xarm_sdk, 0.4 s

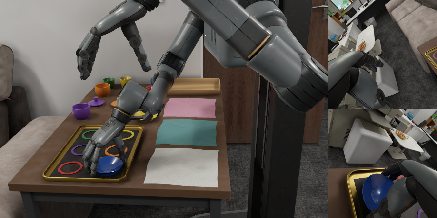R 479 194 22, 3 3 -100, 86 51 4, 87, tips 19 -2 124, 29 103 124, 6 100 124, -17 92 121. L 415 442 389, 0 0 -100, -100 0 0, 96, tips 17 13 122, 29 -106 123, 6 -107 125, -18 -107 121. Base. Camera 377 1150 584, -7 -92 -38, -99 9 -4
right.set_servo_cartesian([478.9, 194.1, 22.1, 177.8, -0.4, 120.5])
right.set_gripper_position(774)
right.move_thumb(19.2, -2.1, 124.4)
right.move_index(28.8, 103.5, 124.0)
right.move_middle(5.6, 100.1, 123.9)
right.move_ring(-16.6, 92.0, 121.3)
left.set_servo_cartesian([415.2, 442.2, 388.7, -180.0, 0.0, -90.0])
left.set_gripper_position(850)
left.move_thumb(16.9, 12.7, 121.9)
left.move_index(29.1, -106.0, 123.5)
left.move_middle(5.6, -106.9, 124.6)
left.move_ring(-18.0, -107.0, 121.0)
base.move(0.0, 0.0, 0.0)

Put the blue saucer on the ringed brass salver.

right.set_servo_cartesian([478.5, 193.0, 21.8, 177.8, -0.3, 120.5])
right.set_gripper_position(770)
right.move_thumb(19.2, -2.3, 124.3)
right.move_index(28.8, 104.7, 123.9)
right.move_middle(5.6, 100.7, 123.6)
right.move_ring(-16.8, 92.3, 121.4)
left.set_servo_cartesian([415.4, 442.2, 388.7, -180.0, 0.0, -90.0])
